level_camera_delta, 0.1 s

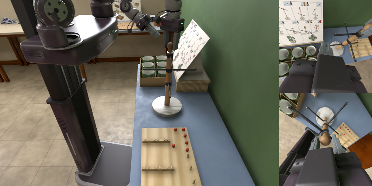R 133 308 798, -1 100 0, 73 0 -68, 44. L 85 317 990, 73 63 -25, -32 -1 -95, 4. Base. Camera 686, -2 58 81, 100 4 0

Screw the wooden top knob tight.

R500500501500442500500 L500500500500500500503 B500500500
